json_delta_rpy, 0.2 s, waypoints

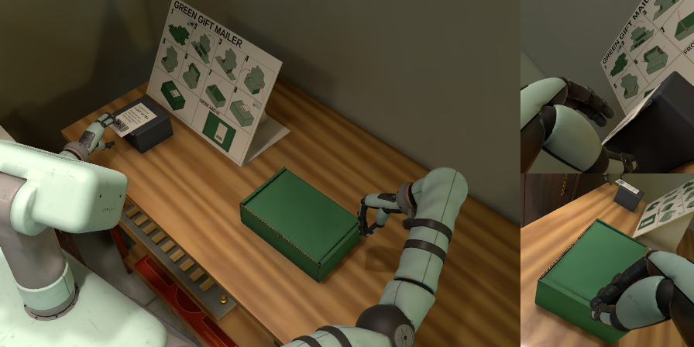R 550 -231 969, -33 5 -94, 21 98 -2, 0, tips 12 36 104, 18 42 105, 3 41 105. L 498 470 896, 74 15 -65, -64 -14 -76, 44, tips 13 -11 105, 18 -67 105, 4 -67 106. Base. Camera -62 -415 1865, 52 38 -76, 58 -81 -1

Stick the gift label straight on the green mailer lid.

{"right": {"position": {"x": 0.3, "y": -0.2, "z": -0.2}, "thumb": {"thumb_x": 0.2, "thumb_y": 2.0, "thumb_z": -0.5}, "index": {"index_x": 0.2, "index_y": -3.5, "index_z": -0.9}, "middle": {"middle_x": 0.1, "middle_y": -0.4, "middle_z": 0.4}}, "left": {"position": {"x": 15.3, "y": 3.0, "z": -0.7}, "rotation": {"roll": 0.3, "pitch": -0.3, "yaw": 0.0}, "grip": 0.54, "thumb": {"thumb_x": 0.1, "thumb_y": 0.2, "thumb_z": 0.0}, "index": {"index_x": 0.0, "index_y": 0.3, "index_z": 0.2}, "middle": {"middle_x": 0.0, "middle_y": -0.1, "middle_z": 0.0}}, "base": {"forward": 0.0, "left": 0.1, "turn_left": 0.0}}
